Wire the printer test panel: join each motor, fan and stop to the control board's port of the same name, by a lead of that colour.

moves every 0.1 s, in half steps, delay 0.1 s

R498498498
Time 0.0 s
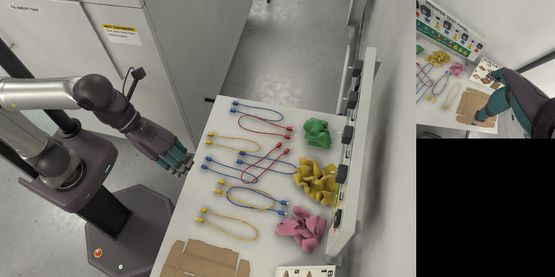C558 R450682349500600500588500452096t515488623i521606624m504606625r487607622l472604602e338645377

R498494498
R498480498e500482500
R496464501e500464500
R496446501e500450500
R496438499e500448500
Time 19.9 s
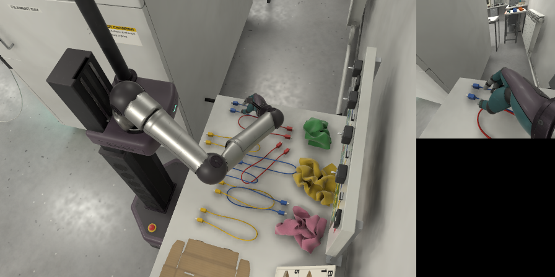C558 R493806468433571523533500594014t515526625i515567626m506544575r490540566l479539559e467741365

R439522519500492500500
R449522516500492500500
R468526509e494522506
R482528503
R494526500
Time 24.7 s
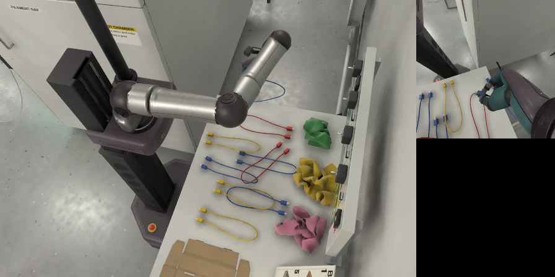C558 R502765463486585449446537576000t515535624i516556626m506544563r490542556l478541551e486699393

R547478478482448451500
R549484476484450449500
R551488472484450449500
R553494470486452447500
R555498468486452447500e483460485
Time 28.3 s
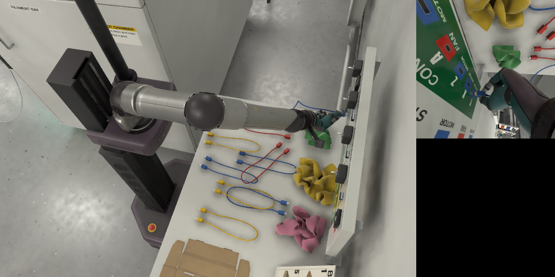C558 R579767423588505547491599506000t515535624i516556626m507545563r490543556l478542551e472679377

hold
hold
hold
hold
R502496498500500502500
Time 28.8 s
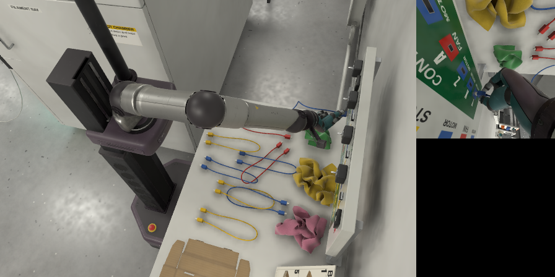C558 R579767423588505547491599506000t515535624i516556626m507545563r490543556l478542551e472679377

R506494496
R508492496502500504500t506521492
R510494494
R512494493
R514494493500500502500
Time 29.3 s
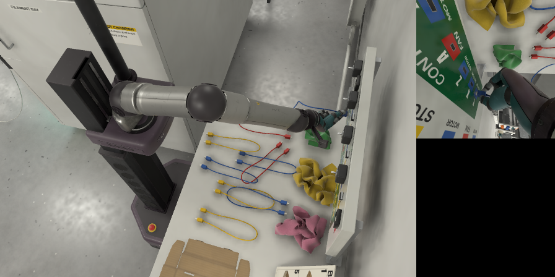C558 R580767423587507548489599507000t515536624i516556626m507545563r490543556l478542551e474677381

R514494493
R516494493500502502500
hold
hold
R504496498498502496500
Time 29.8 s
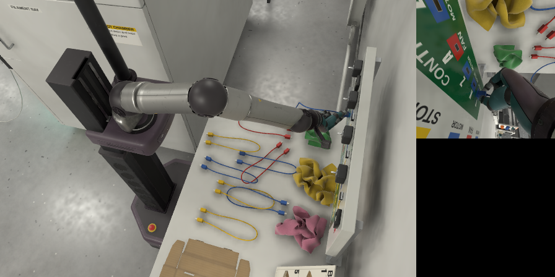C558 R581767423587508548487599507000t514536624i516557626m507545563r490543556l478542551e475676384

R500498498498502494500
R498498498498500494500
hold
R500498498
hold
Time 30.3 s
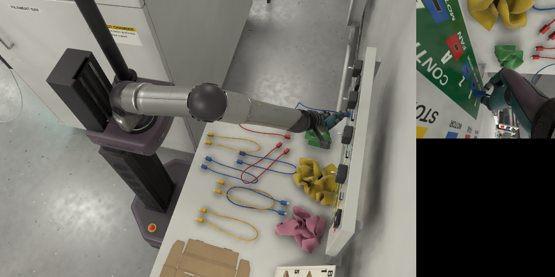C558 R581767423587506548490599506000t515536624i516557626m507545563r490543556l478542551e474677381

R500498498500502498500
hold
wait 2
R498498500
hold
hold
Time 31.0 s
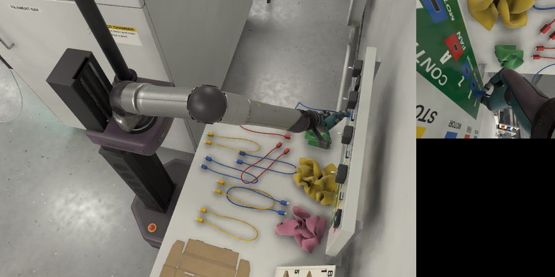C558 R581767423588506547490599506000t515536624i516557626m507545563r490543556l478542551e474677380

hold
R498498500
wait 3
Rt505519493i504479491
Rt502509497i501490496
Rt500499500i501500500
Rt500498500i500502500
Rt500496500i500504500
Rt500491500i499511499m500499503r500499502l501499502
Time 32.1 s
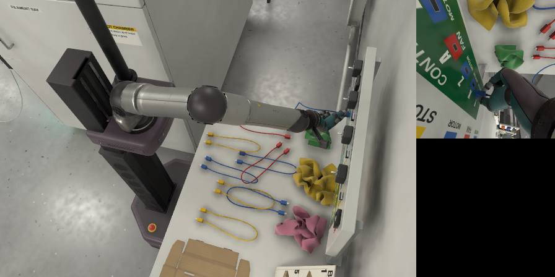C558 R581767423588506547490599506004t515533624i516559626m507545563r490543556l478542551e474678380

Ri499511499m500498504r500497504l500499503
Rt500496500i499506499m500499507r500498506l501498506
Ri500501500m500500506r500499503l500499504
Ri500499500m500500506r500500502l500500503
R496498498r500500502l500500502
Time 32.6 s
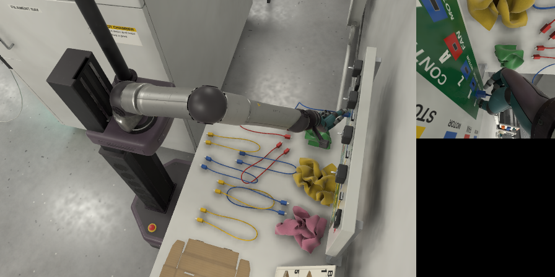C558 R581767423588506547490599506014t515526624i515568625m507543572r490540562l478540557e474678380

R491498488i500499500
R481498471m500501501r500500502
R466498454r500500502l501500501
R448502446r500500502
R444500453500506502500r500500502l500500501
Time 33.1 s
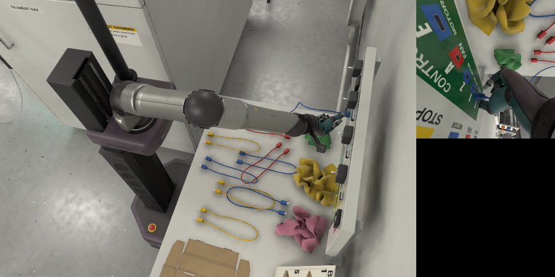C558 R576767417588506547490599506014t515526624i515568625m507544574r490540565l479540559e470677374

R447496472498518504500l500499501
R450492496496534508500
R447490512493548514500
R441492523493558520500
R435494531493562526500
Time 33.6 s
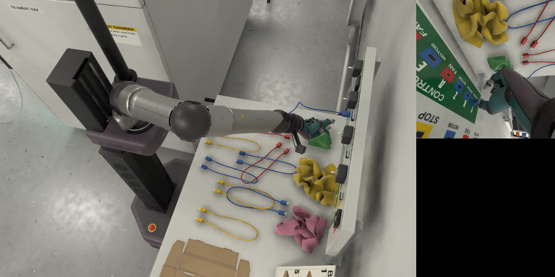C558 R565767414596514523484599506014t515526624i515568625m507544574r490540566l479539560e463674368

R430498539493564530500
R428500541492564534500
R426506545492564538500e532470584
R424510545494562542500e535490572
R422514547496560544500e535506562
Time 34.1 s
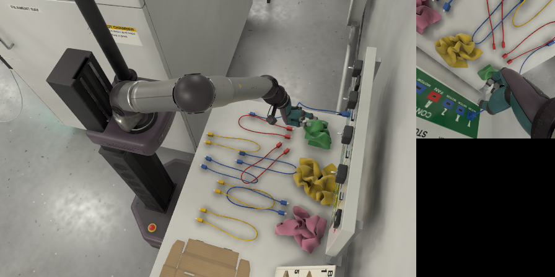C558 R550768421590538477464593512014t515526624i515568625m507544574r490540566l479539560e469666383

R422514547498558546500e538518554
R424518549500556548500
R426520547502556548500
R428524547504556548500
R430524545506556548500
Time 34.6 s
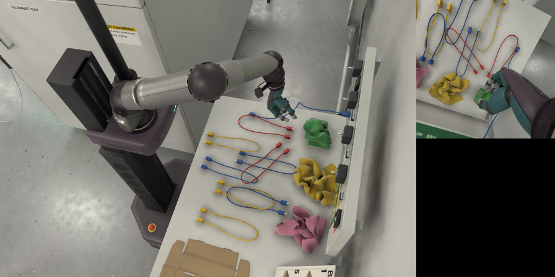C558 R532774429555564446443576532014t515526624i515568625m507544574r490540566l479539560e476671394

R432526543508554550500
R436528541510554550500e535568514
R440532539512554549500e534574508
R444532540512554547500e530578501
R448534538512554545500
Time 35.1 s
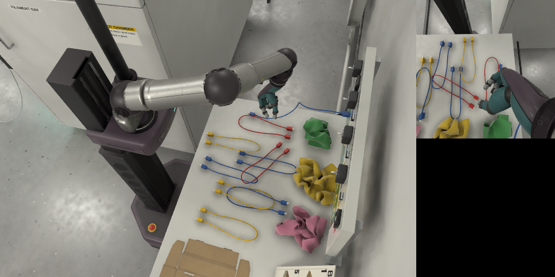C558 R517781438503579439439550561014t515526624i515568625m507544574r490540566l479539560e484685397

R452536536514556545500
R460536534516558543500
R467538533518558539500
R477538531518560535500
R483538529519562533500
